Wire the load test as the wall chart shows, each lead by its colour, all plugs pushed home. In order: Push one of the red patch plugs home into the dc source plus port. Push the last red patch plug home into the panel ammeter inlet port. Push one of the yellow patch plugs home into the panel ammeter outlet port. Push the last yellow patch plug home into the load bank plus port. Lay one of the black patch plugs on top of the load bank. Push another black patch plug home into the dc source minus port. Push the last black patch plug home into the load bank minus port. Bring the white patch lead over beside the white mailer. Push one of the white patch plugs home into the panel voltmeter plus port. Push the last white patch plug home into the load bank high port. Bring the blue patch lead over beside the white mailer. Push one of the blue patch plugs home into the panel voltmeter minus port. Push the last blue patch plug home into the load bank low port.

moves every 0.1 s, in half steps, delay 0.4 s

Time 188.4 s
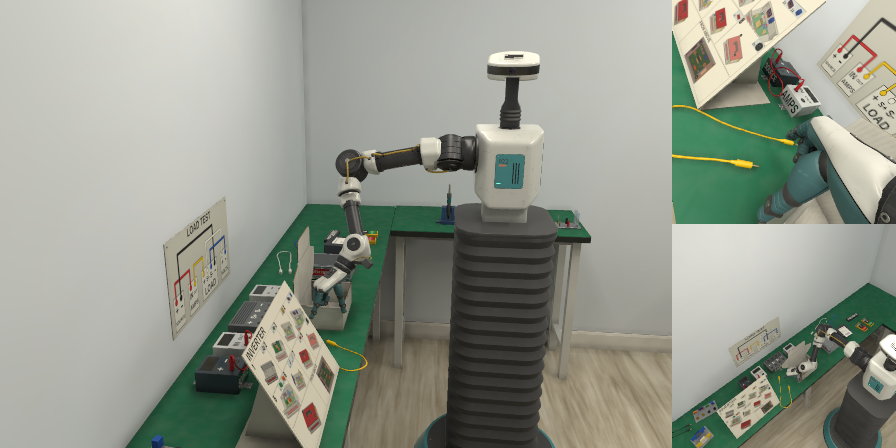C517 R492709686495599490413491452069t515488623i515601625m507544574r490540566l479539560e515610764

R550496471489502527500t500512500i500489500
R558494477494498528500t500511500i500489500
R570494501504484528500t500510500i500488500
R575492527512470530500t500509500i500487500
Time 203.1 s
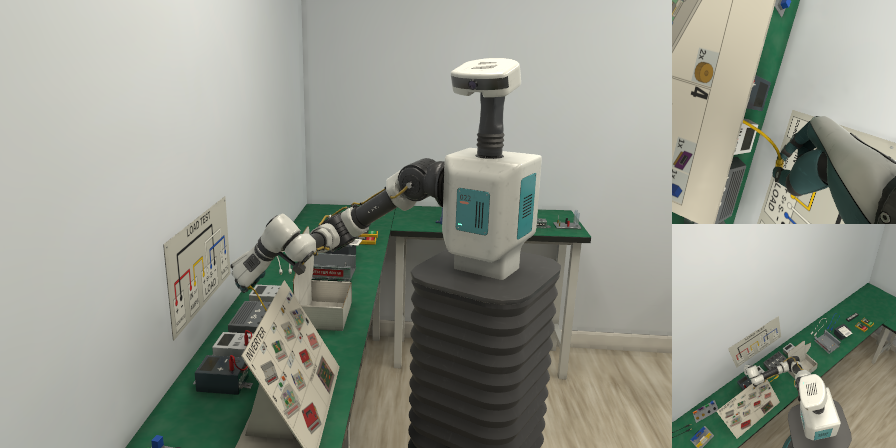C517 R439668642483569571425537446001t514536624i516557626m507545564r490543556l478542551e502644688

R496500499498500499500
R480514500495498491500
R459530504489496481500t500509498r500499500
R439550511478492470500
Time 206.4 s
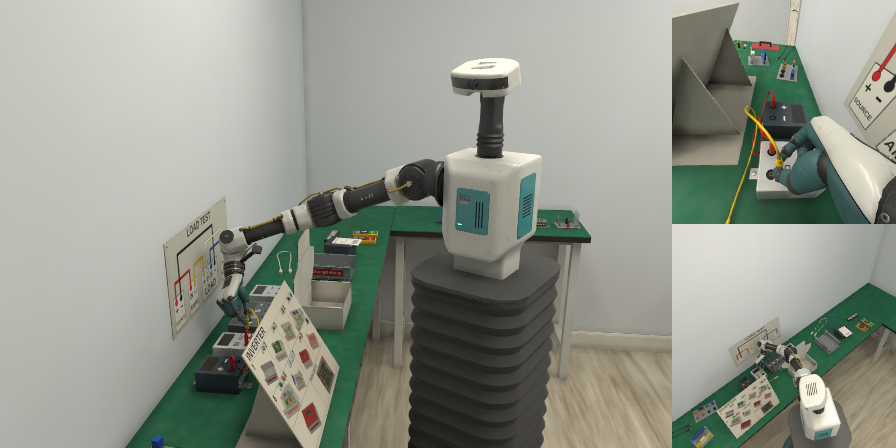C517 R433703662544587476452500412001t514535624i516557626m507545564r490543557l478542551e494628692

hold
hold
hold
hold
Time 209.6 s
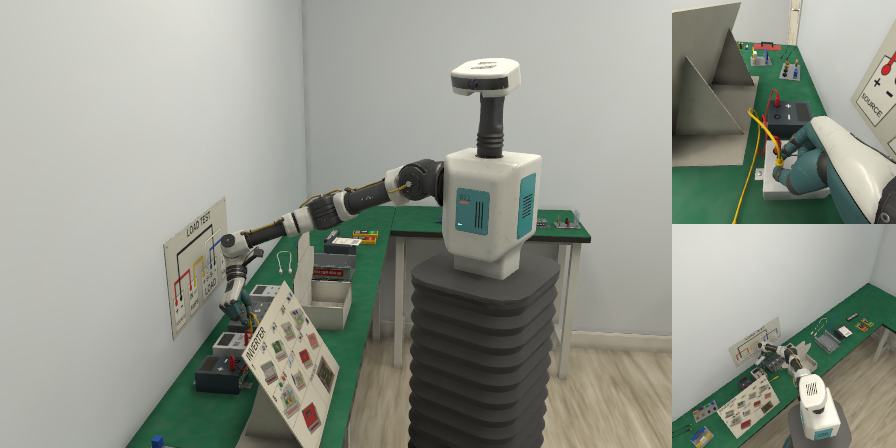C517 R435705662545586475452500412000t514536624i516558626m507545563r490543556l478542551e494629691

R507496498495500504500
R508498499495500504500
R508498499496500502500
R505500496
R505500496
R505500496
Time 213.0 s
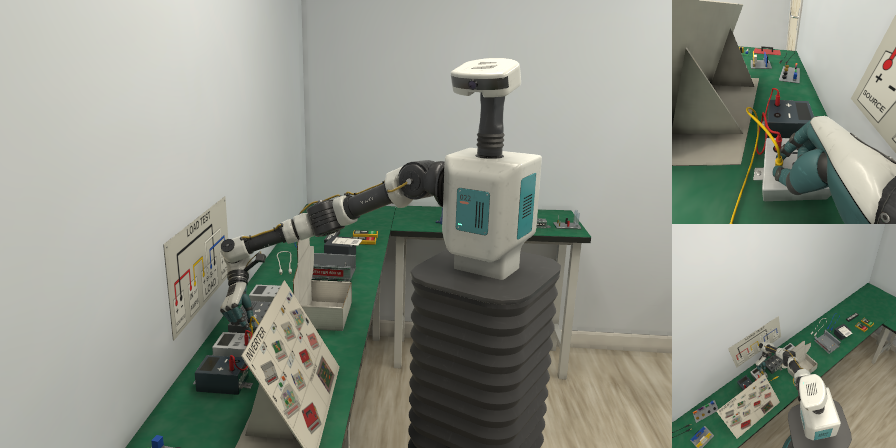C517 R435709662544585471452495413000t515537624i519557626m507545563r490543556l478542550e493633687

R507502498499500502500
R506502495
R508502493
hold
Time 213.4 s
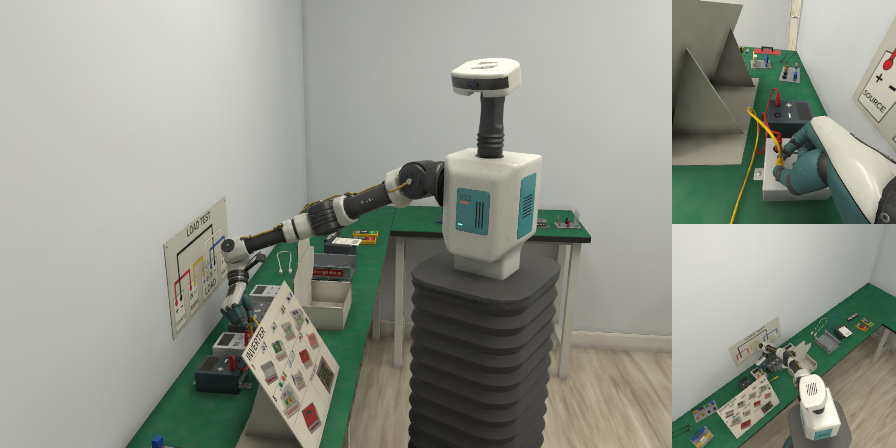C517 R435709662543585471452495412000t514537624i516558626m507545563r490543556l478542550e493633687

Rt504516494i497479491
hold
hold
R506502495501500498500
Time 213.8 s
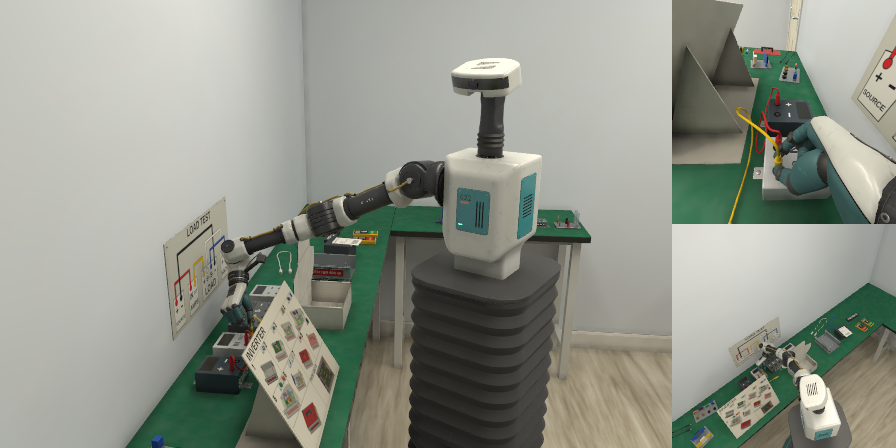C517 R435709662543585471452494413000t515538623i523557626m507545563r490543556l478542550e493633685

R506504495504500498500
R506506495505500496500t504516494
R506506495507500498500
hold
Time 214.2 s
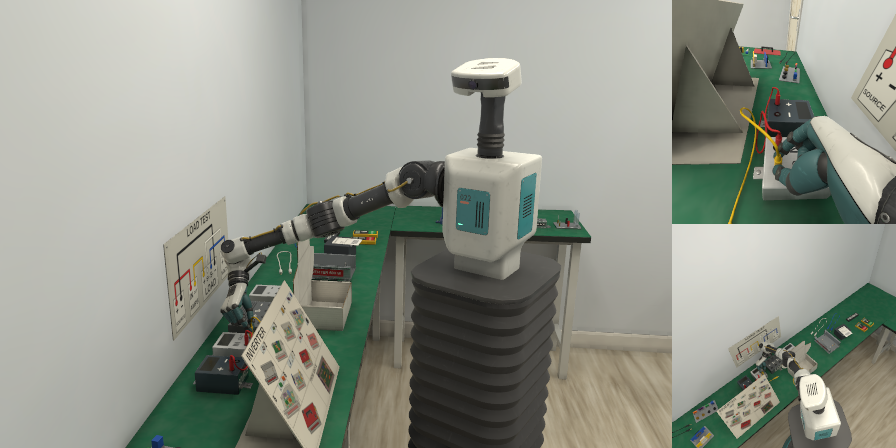C517 R435709662543585471452494412000t515538623i523557627m507545563r490543556l478542550e493633685

R508504496503500500500t505516494i497478490
hold
hold
R507498498i500479491
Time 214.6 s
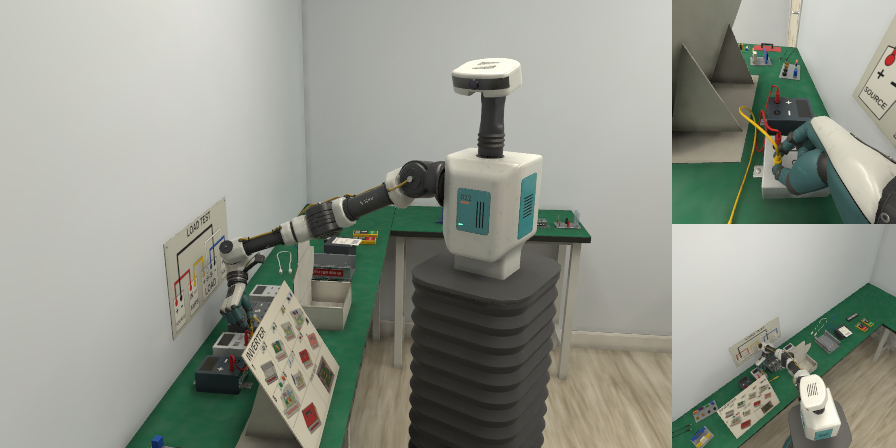C517 R435710662544585473452498412000t516538623i523558627m507545563r490543556l478542550e492634683

R506494499501500498500t503514495i500483493
R506494499t501505499i500495499
Rt500499500i501501500
Rt500498500i501503500
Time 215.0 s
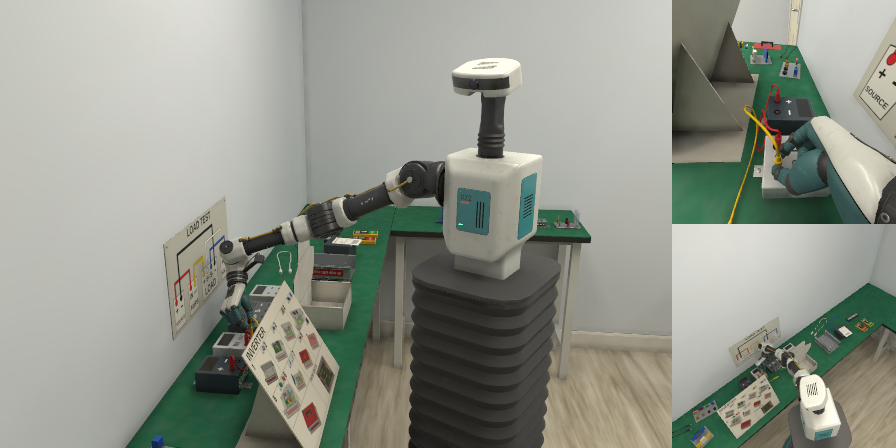C517 R435710662545586474452498412000t517537624i519557626m507545563r490543556l478542550e492634684

Rt500496500i501505500
Rt499494500i499506499m500499505r500498504l501498502
Rt498496500i497504499m500499506r500499504l500498505
Ri497501499m500500506r500498507l500499504
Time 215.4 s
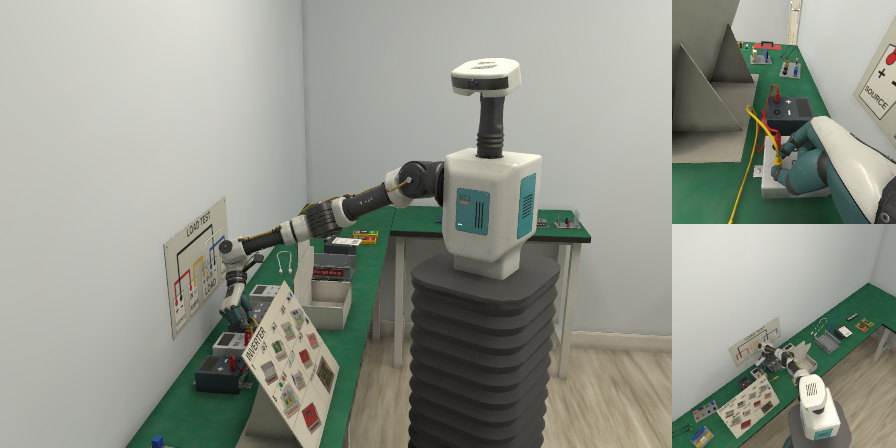C517 R434709662545585474452499412001t517536624i519559627m507545563r490543556l478542550e492633684

Ri498499500m499500506l500499506
Ri499499500m499499505r499500504
Ri499499500m500500502r500500502l500499504
Rm500500502r500500502
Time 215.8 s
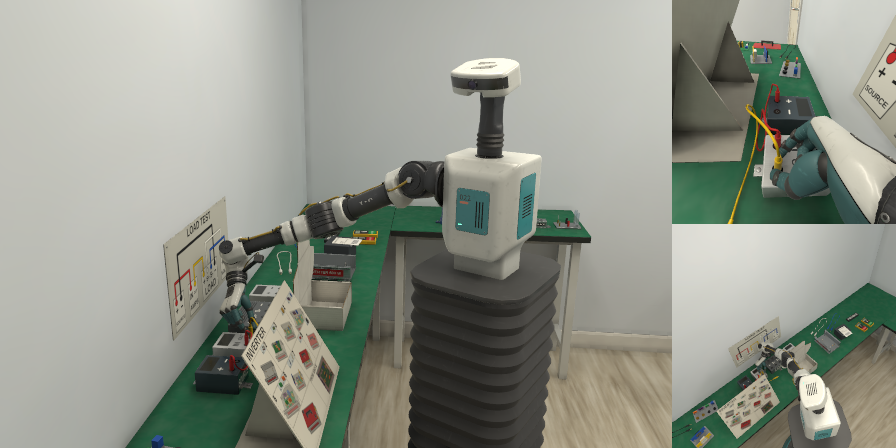C517 R435710662545585474452499412009t516530624i518564626m507544567r490541559l479540553e492633684

hold
Rr500500501
hold
hold
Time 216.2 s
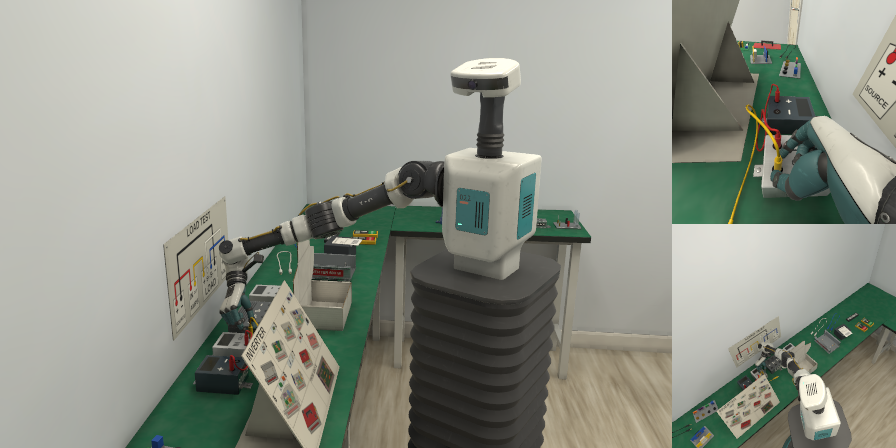C517 R434710662545585474452499412009t515530624i516564625m506544572r490541564l478539559e492633684

R508492496
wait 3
R508478496502498501500
R514462495502494501500
R525458494500490503500
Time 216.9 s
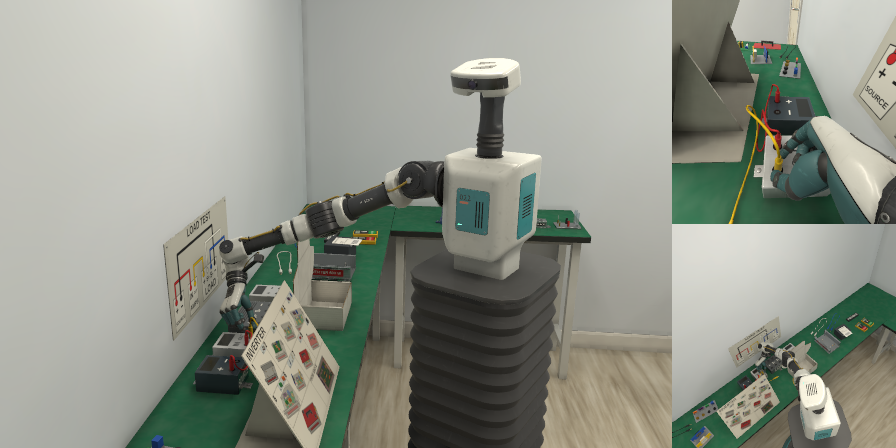C517 R435709662545585474452499412009t515530624i515564625m506544574r490540566l478539560e493633685

R536468490500488503500
R543486487502486501500
R543502490502486501500
R530516493502490501500
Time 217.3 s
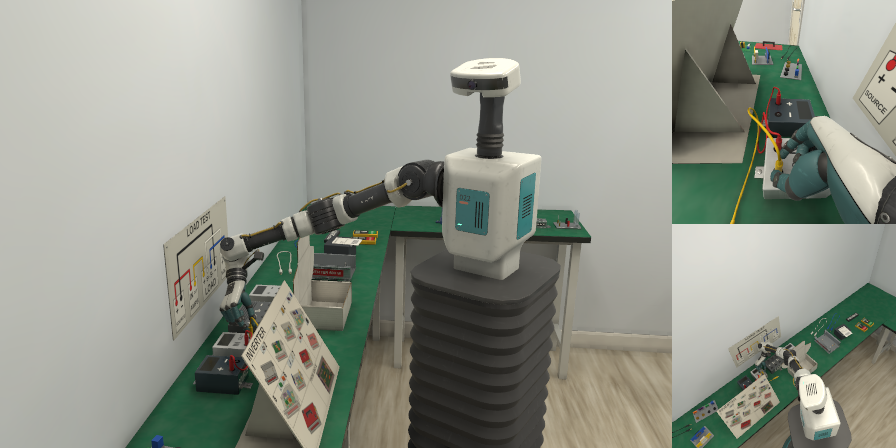C517 R435706662545586476454500411009t515530624i515564625m506544574r490540566l478539560e494630690

R515520497
R507514498
R504504498m500500501
R503500500500500500500
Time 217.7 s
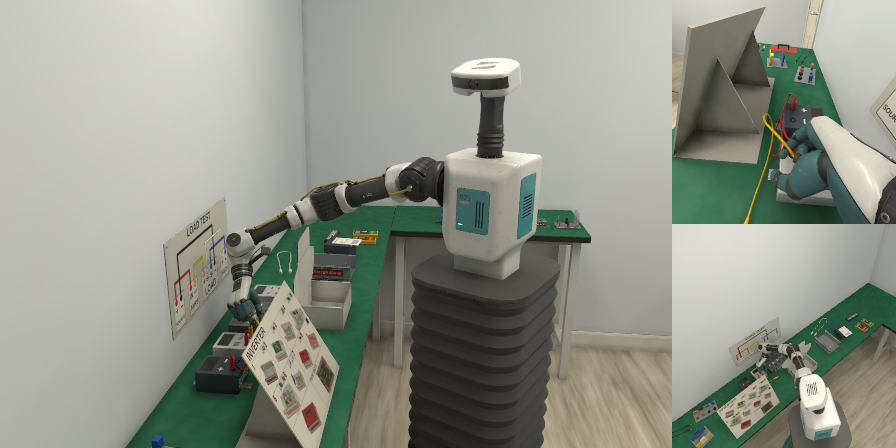C517 R443704660546587481462500407008t515530624i515564625m506544574r490540566l478539560e496623698

Rm500500502
hold
R503500500
R504506498
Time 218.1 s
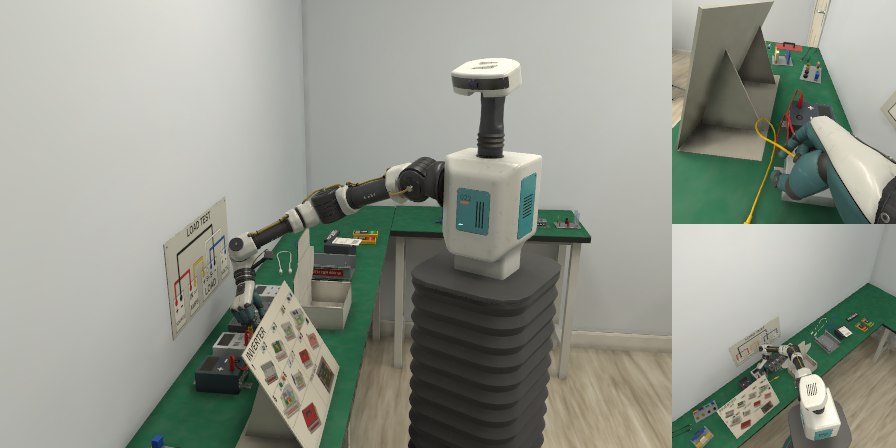C517 R444707660546587482464500407008t515530624i515563625m506543573r490540566l478539560e496625697

R504510498
R503510500
R501510498m500501502
R503514500
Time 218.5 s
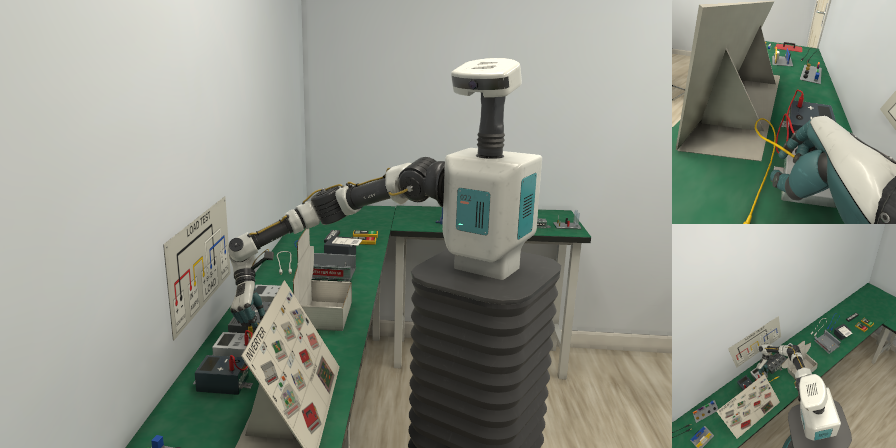C517 R444707660546587482464499407008t515530624i515564625m506543574r490540566l478539560e497626697

R506516499r500500501
R506518499m500501503
R506520499r500499502
R506522499r500499503
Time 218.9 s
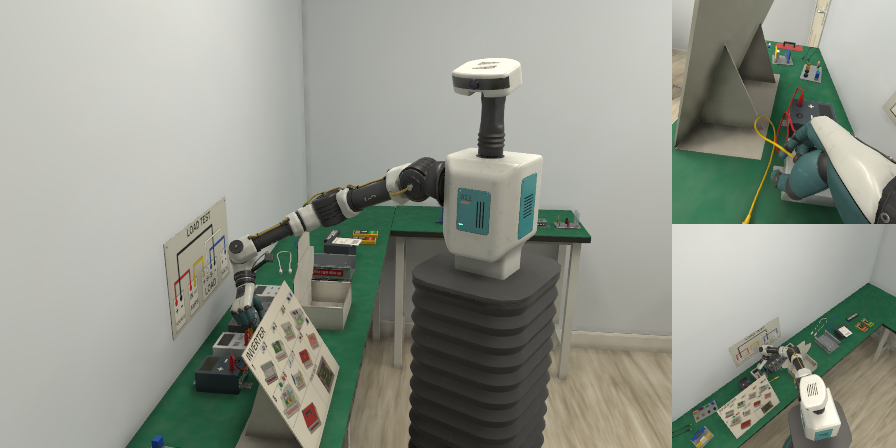C517 R444708660546587482464499407008t515530624i515564625m506543574r490540565l478539560e497628696

R507520498i499500500m499501503
R507520498r499500503
R507524498
R508526499
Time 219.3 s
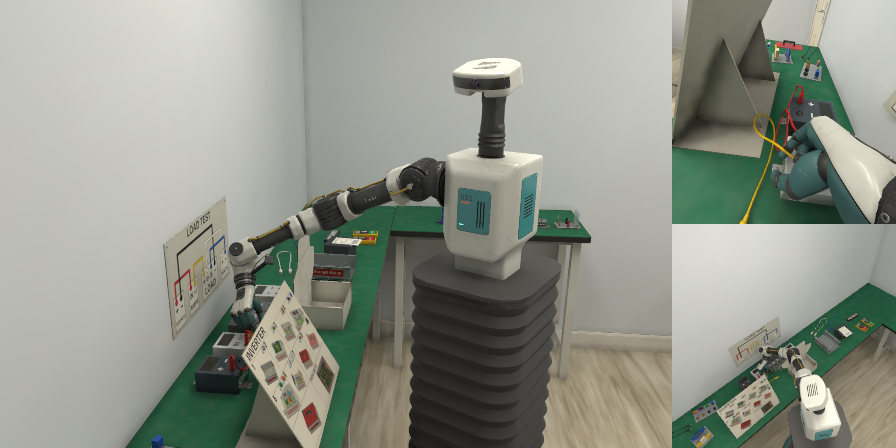C517 R444711660545587482464499407008t515530624i515564625m507543574r490540565l478539560e497630694

R508528499r500500504
R497500498500500500500m500502504
hold
Rr500501504
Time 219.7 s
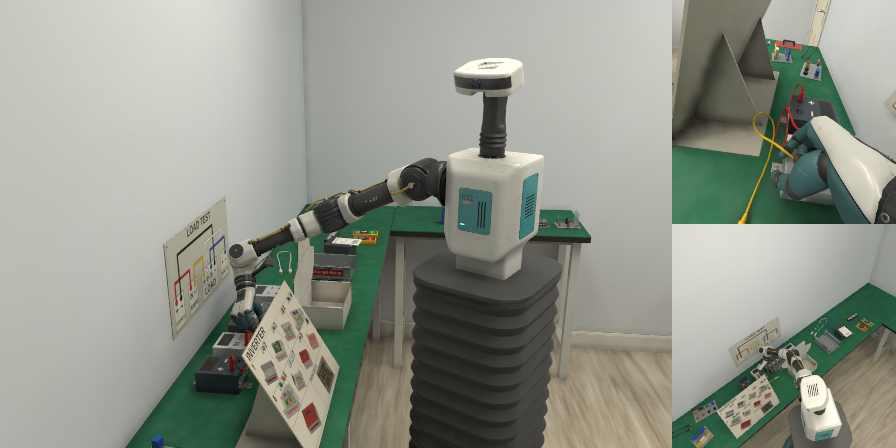C517 R443712660544588482464498407008t515530624i515564626m506543573r490540564l478539560e497632693

Ri500499499
Rm500502502
hold
R498496496r500502502
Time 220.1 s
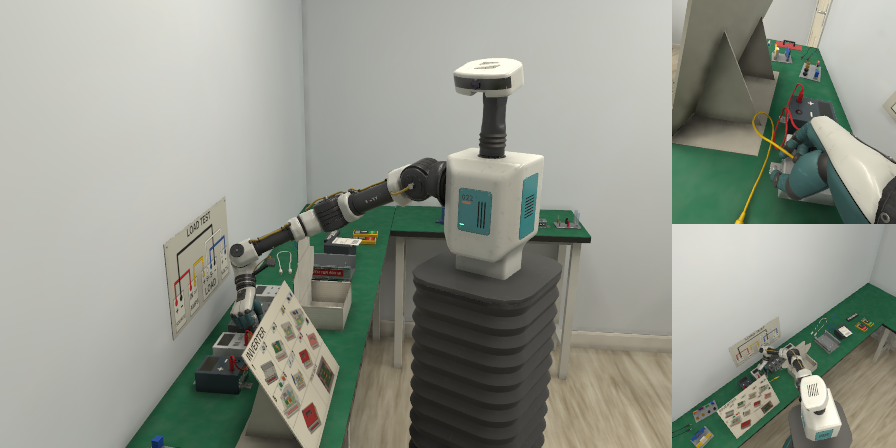C517 R443712660542589482465497406008t515530624i515564626m506543575r490539566l478539560e497632694

R487470500m500502501
R472440504
R449412504503502500500
R440404496506504502500m500500499r500500499
R445420470518510509500m500499499r500500498
R454440439529514515500
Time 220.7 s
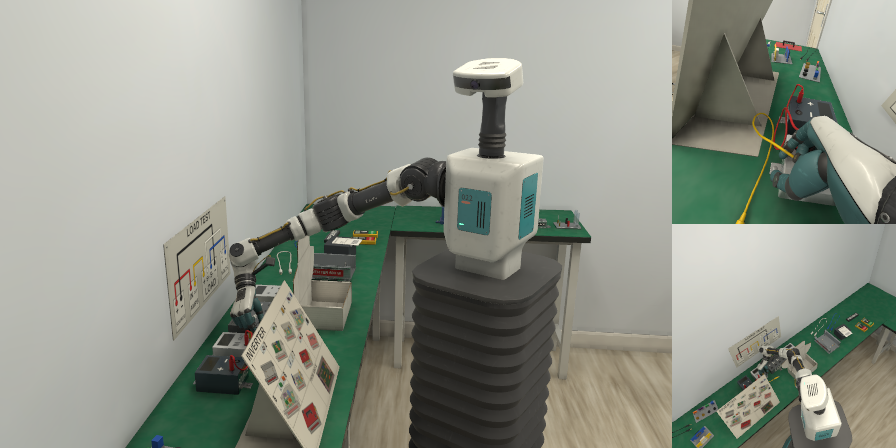C517 R443711660543588481464497407008t515530624i515564625m506544576r490540567l478539560e497630694

R462460431537516521500m500499499r500499499
R466478443539518525500r500499499
R469490458541520529500
R472496471540520530500
